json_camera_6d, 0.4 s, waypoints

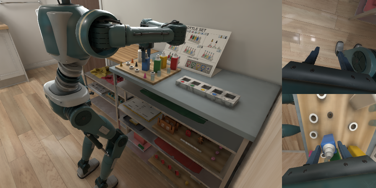R 33 -229 1041, -1 85 52, 50 -44 74, 55. L -462 142 1362, -2 86 52, 71 38 -60, 61. Base. Camera 1309, 1 -85 -53
{"right": {"position": [0.033, -0.229, 1.041], "rotation": [-0.864, -0.272, 0.424, 0.503, -0.443, 0.742], "gripper": 0.055}, "left": {"position": [-0.462, 0.142, 1.362], "rotation": [0.708, -0.354, 0.611, 0.706, 0.378, -0.598], "gripper": 0.061}, "base": [0.000, 0.000, 0.000]}

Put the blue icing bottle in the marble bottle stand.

{"right": {"position": [0.033, -0.216, 1.049], "rotation": [-0.864, -0.273, 0.424, 0.504, -0.445, 0.740], "gripper": 0.055}, "left": {"position": [-0.462, 0.142, 1.362], "rotation": [0.708, -0.354, 0.611, 0.706, 0.378, -0.598], "gripper": 0.061}, "base": [0.000, 0.000, 0.000]}
